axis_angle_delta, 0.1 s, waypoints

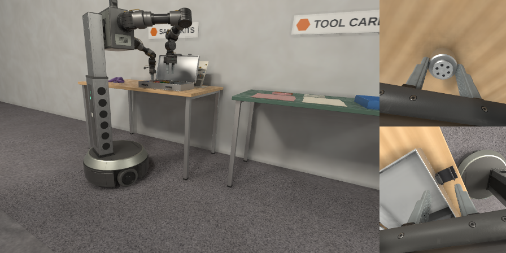R 397 -270 952, 0 1 -100, -98 -18 -1, 43. L 620 465 837, 0 0 -100, 63 78 0, 49. Base. Camera -561 -1755 1007, 60 75 -28, 79 -62 4

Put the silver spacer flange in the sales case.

right position: 0.0 0.0 0.0; rotation: -0.15 0.04 0.99 0.8
left position: 0.0 0.0 3.0; rotation: -0.46 0.86 -0.20 0.6; gripper: 4.0
base: 0.0 0.0 -0.1
